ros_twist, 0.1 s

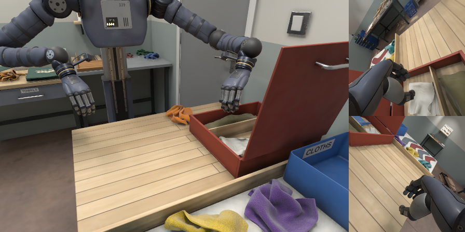R 370 -190 951, 5 11 -99, 94 32 9, 28, tips 15 25 124, 21 68 126, 4 68 125, -13 69 121, -28 70 109. L 601 288 973, 12 6 -99, -32 95 2, 32, tips 15 -23 124, 21 -70 125, 4 -71 125, -12 -70 121, -28 -73 109. Base. Camera 1165 -195 1304, -81 37 -46, 41 91 1

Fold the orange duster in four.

right_twist: {linear: {x: 0.000, y: 0.000, z: 0.000}, angular: {x: 0.00, y: 0.00, z: 0.00}}
right_gripper: {position: 0.028}
right_thumb: {thumb_x: 0.000, thumb_y: 0.000, thumb_z: 0.000}
right_index: {index_x: 0.000, index_y: 0.000, index_z: 0.000}
right_middle: {middle_x: 0.000, middle_y: 0.000, middle_z: 0.000}
right_ring: {ring_x: 0.000, ring_y: 0.000, ring_z: 0.000}
right_little: {little_x: 0.000, little_y: 0.000, little_z: 0.000}
left_twist: {linear: {x: -0.088, y: -0.008, z: 0.006}, angular: {x: -0.09, y: 0.09, z: 0.18}}
left_gripper: {position: 0.040}
left_thumb: {thumb_x: 0.003, thumb_y: 0.065, thumb_z: 0.001}
left_index: {index_x: -0.002, index_y: -0.063, index_z: 0.000}
left_middle: {middle_x: 0.000, middle_y: -0.068, middle_z: 0.004}
left_ring: {ring_x: 0.000, ring_y: -0.069, ring_z: 0.000}
left_little: {little_x: -0.001, little_y: -0.069, little_z: 0.000}
cmd_vel: {linear: {x: 0.000, y: 0.000}, angular: {z: 0.00}}
